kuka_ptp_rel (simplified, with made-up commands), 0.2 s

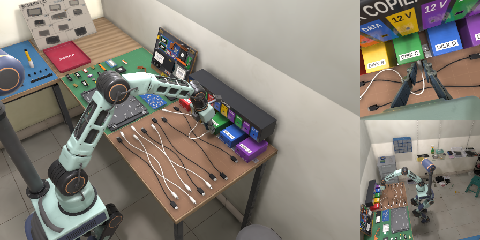R joints -6 36 -13 85 13 41 -12, 680 -21 51, 34 1 -94, 1 -100 0, 21. Torso joints 234. Base. Camera -32 -771 1082, 42 59 -69, 80 -59 -1

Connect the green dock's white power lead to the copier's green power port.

PTP_REL {A1 0.33, A2 -1.48, A3 0.32, A4 0.70, A5 -0.19, A6 0.47, A7 -1.09}
